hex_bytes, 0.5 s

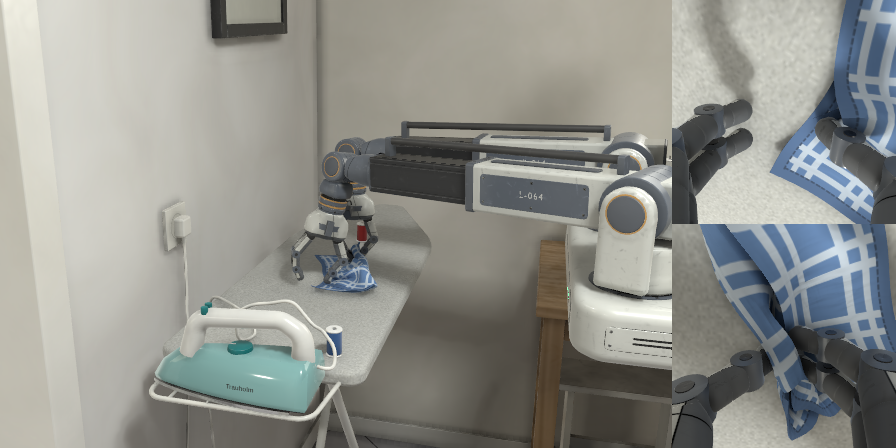R 47 547 1641, 4 99 -10, -98 6 20, 3, tips 0 -10 142, 12 11 144, -12 11 145. L -48 546 1506, -25 97 -3, 96 25 13, 44, tips 0 31 146, 12 -30 147, -12 -30 147. Camera 1451, 0 28 96, 100 0 0

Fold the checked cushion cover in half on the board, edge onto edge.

8048027E3800800800FFF8008277FD8007E37FC8007D97F7800800800800800800A14800800800800800800800800800
